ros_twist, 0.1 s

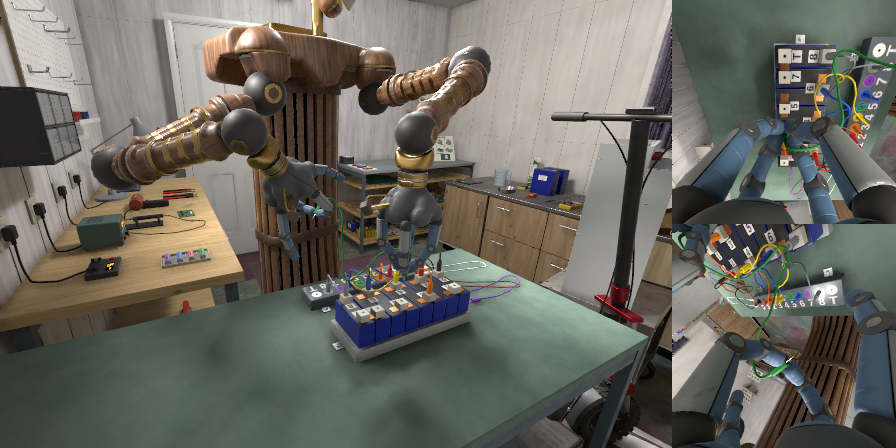R 422 -307 287, -13 68 -72, -98 -18 1, 6, tips 0 -13 161, 115 0 177, 0 13 161, -116 0 177. L 631 -223 206, -1 1 -100, -86 -52 0, 6, tips 0 13 179, 12 0 179, 0 -13 179, -14 0 179. Base. Camera 1030 -773 529, -71 62 -33, 65 76 1

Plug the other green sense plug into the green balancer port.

right_twist: {linear: {x: -0.002, y: 0.009, z: 0.000}, angular: {x: 0.00, y: 0.00, z: 0.00}}
right_gripper: {position: 0.000}
right_thumb: {thumb_x: 0.000, thumb_y: 0.000, thumb_z: 0.000}
right_index: {index_x: 0.000, index_y: 0.000, index_z: 0.000}
right_middle: {middle_x: 0.000, middle_y: 0.000, middle_z: 0.000}
right_ring: {ring_x: 0.000, ring_y: 0.000, ring_z: 0.000}
left_twist: {linear: {x: 0.001, y: 0.001, z: -0.008}, angular: {x: 0.00, y: 0.00, z: 0.00}}
left_gripper: {position: 0.000}
left_thumb: {thumb_x: 0.000, thumb_y: 0.000, thumb_z: 0.000}
left_index: {index_x: 0.000, index_y: 0.000, index_z: 0.000}
left_middle: {middle_x: 0.000, middle_y: 0.000, middle_z: 0.000}
left_ring: {ring_x: 0.000, ring_y: 0.000, ring_z: 0.000}
cmd_vel: {linear: {x: 0.000, y: 0.000}, angular: {z: 0.00}}
